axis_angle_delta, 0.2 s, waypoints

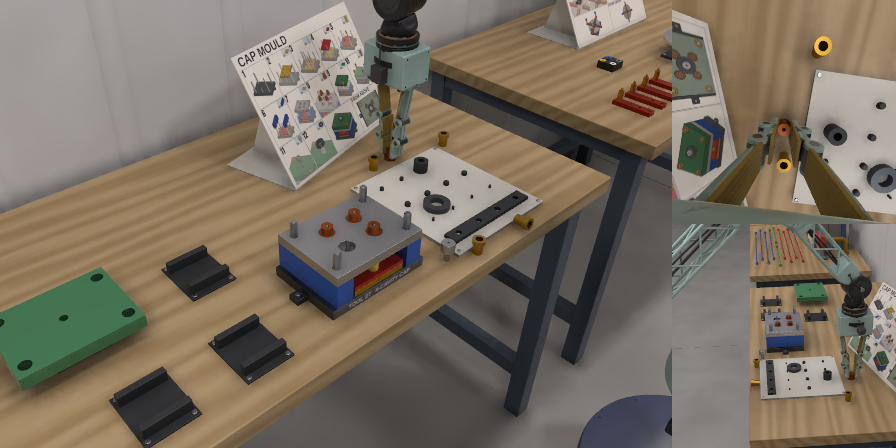R 197 -800 27, 0 0 -100, 0 100 0, 20. Camera 1166 99 780, -53 -60 -60, -75 66 0

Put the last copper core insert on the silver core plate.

position: 0.1 -0.1 0.5; gripper: 0.0
